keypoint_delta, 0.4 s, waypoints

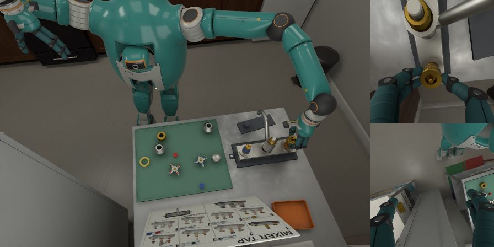R -484 489 572, 0 100 0, 99 0 -13, 126, tips 0 -75 146, 12 74 147, -12 74 147. L 429 778 376, 2 100 -3, 5 3 100, 30, tips 0 23 144, 12 -24 146, -12 -24 146. Base. Camera 877, -1 86 50, 100 1 0

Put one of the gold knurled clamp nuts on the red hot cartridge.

R500500500 L500508500500499486501499515t500470486i500525491m500524491 B500500500
